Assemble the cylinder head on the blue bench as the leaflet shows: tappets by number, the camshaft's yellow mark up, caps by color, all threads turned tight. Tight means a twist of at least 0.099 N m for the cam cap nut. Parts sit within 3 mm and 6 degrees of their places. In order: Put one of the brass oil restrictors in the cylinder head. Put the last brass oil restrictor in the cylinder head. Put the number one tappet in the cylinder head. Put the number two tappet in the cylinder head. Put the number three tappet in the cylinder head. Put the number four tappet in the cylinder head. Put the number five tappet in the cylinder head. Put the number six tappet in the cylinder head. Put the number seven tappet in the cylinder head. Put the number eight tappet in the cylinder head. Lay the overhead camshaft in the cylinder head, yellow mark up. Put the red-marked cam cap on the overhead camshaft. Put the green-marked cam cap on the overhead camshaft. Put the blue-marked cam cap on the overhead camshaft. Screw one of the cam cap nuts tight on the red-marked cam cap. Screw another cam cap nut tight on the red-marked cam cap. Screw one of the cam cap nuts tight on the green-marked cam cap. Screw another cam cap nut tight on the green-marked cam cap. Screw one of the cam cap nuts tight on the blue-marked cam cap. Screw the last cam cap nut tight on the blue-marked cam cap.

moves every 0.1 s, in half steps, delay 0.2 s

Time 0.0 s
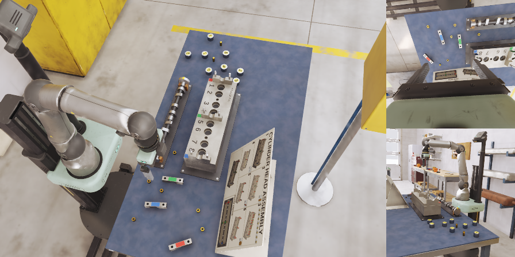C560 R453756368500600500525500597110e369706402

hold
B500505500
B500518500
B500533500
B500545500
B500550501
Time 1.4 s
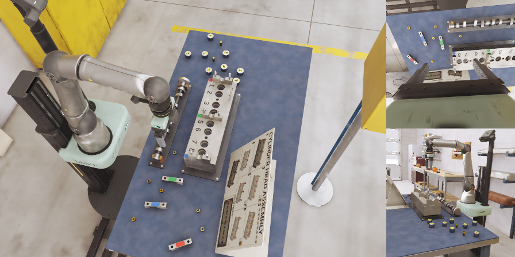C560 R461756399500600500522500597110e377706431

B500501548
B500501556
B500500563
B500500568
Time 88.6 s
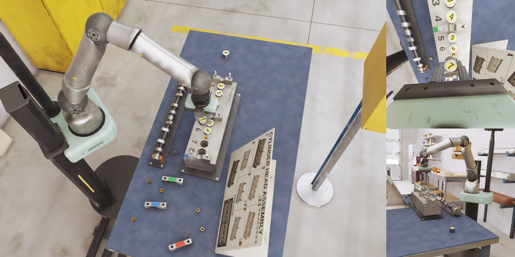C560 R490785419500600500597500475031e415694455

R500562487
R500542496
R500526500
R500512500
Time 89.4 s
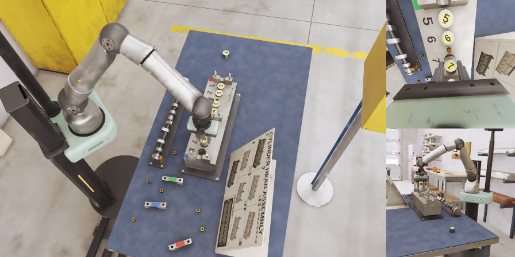C560 R490802412500600499597500475031e422699453

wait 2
R499508502
R497516501
R499518502
R500514500
R500516500
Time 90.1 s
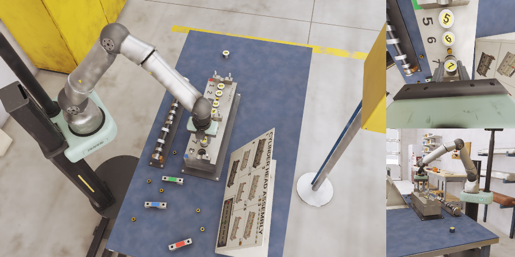C560 R489805412500600499597500475031e423700453

R500520500
R500518500
R500512500
hold
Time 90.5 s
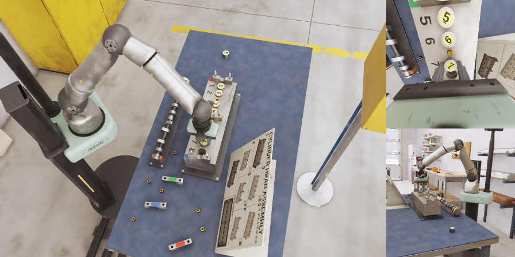C560 R489809412500600499597500475031e424702453

hold
R500502500500500500512
hold
hold
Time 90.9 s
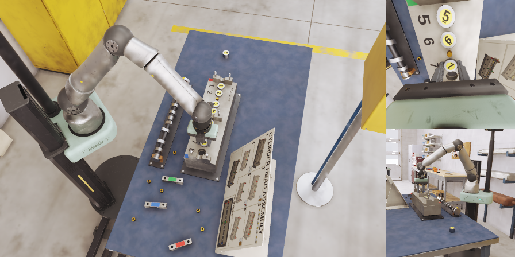C560 R489809412500600499597500475042e424702453

hold
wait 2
R501470503500494500500
R501440507501486498500
R503422526499474497500
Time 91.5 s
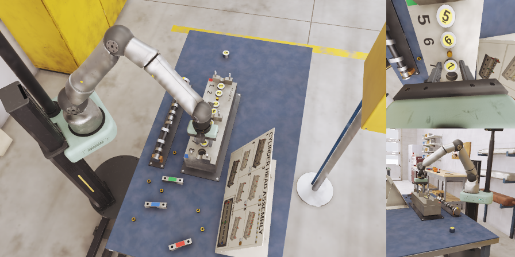C560 R490807412500600499597500477043e423701453

R508418548497462496500
R514432573497454496500
R516452587499450497508
R517472599499452497500
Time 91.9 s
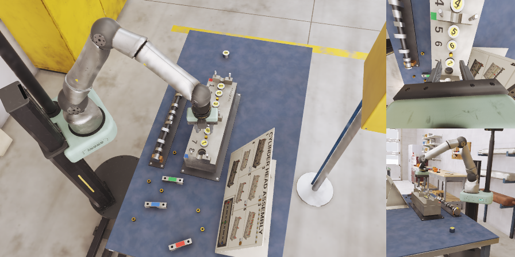C560 R491790422504600498600497504043e414694455

R517484604499458497500
R516492605499462497500
R518498606499462497500
R516500605499462497500
